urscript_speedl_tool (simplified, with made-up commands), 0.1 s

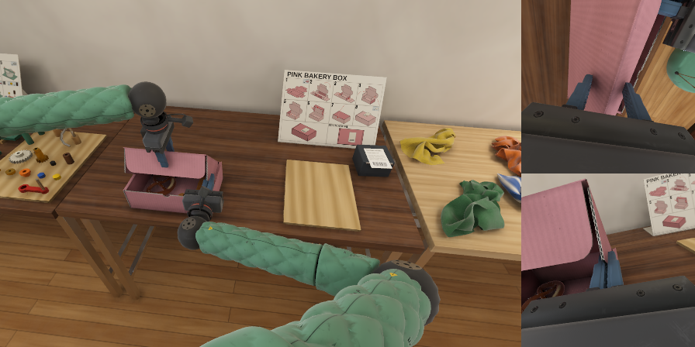R -141 632 652, 7 -2 100, 100 -2 -7, 2. L -267 558 668, 1 99 15, -8 15 -99, 50. Base. Camera 1528, 2 68 73, 100 -3 0

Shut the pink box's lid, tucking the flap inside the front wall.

right: speedl(in_tool([0.000, 0.000, 0.000, 0.00, 0.00, 0.00]), a=5)
right: rq_move(255)
left: speedl(in_tool([0.002, -0.015, 0.011, 0.56, -0.02, 0.01]), a=5)
left: rq_move(166)
set_base([0.000, 0.000, 0.00])
